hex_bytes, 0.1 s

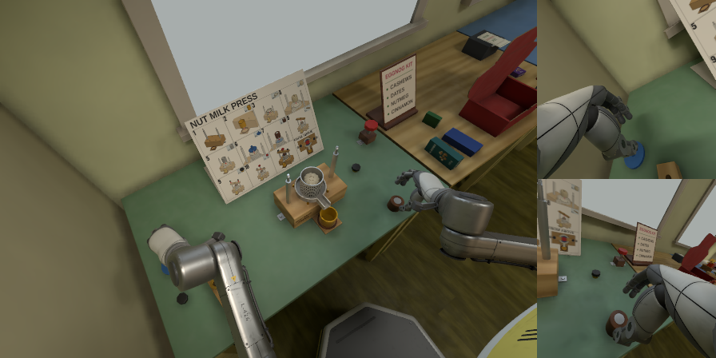R 354 711 407, -22 95 21, 21 -16 96, 68, tips 12 9 134, 26 93 135, 7 93 136, -11 43 71. L -311 686 258, -22 96 17, 77 28 -58, 40, tips 14 -22 134, 26 -78 136, 7 -79 135, -11 -43 72. Base. Camera 789, -6 83 56, 100 7 0

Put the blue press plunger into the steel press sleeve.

80080080080080080058480080080080080080080080080080080080074E7C88448167F17E09CF800800800800800800800800800800800800800800800
